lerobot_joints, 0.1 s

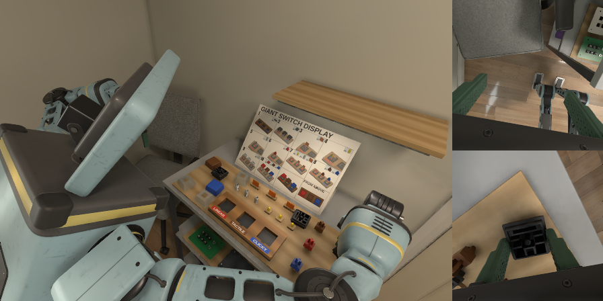R joints 138 61 -106 63 98 -89 22, 571 -556 39, 0 0 -100, -35 -94 0, 52. L joints 145 71 -89 129 109 -101 61, 383 309 122, 0 0 -100, 0 -100 0, 110. Torso joints 296. Base. Camera 58 -479 658, 61 52 -60, 67 -74 5
{"right_j1.pos": 138.0, "right_j2.pos": 61.3, "right_j3.pos": -106.5, "right_j4.pos": 63.3, "right_j5.pos": 97.6, "right_j6.pos": -89.2, "right_j7.pos": 21.6, "right_grip.pos": 47, "left_j1.pos": 144.6, "left_j2.pos": 70.6, "left_j3.pos": -88.8, "left_j4.pos": 129.3, "left_j5.pos": 108.5, "left_j6.pos": -101.4, "left_j7.pos": 60.7, "left_grip.pos": 100, "t1.pos": 296.2, "forward.pos": 0.0, "left.pos": 0.0, "turn_left.pos": 0.0}

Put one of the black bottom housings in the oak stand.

{"right_j1.pos": 138.0, "right_j2.pos": 61.3, "right_j3.pos": -106.5, "right_j4.pos": 63.3, "right_j5.pos": 97.6, "right_j6.pos": -89.3, "right_j7.pos": 21.6, "right_grip.pos": 41, "left_j1.pos": 144.6, "left_j2.pos": 70.6, "left_j3.pos": -88.8, "left_j4.pos": 129.3, "left_j5.pos": 108.5, "left_j6.pos": -101.4, "left_j7.pos": 60.7, "left_grip.pos": 100, "t1.pos": 296.2, "forward.pos": -0.1, "left.pos": 0.0, "turn_left.pos": 0.0}
